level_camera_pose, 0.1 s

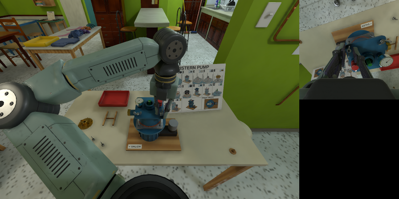R 47 344 302, 0 100 0, -96 0 27, 21. Base. Head 0 43. Camera 593, 0 68 73, 100 0 0
R512586325500600500404500527021 B500500500 E500500

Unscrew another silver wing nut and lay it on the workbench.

R512587325500600500404500527006
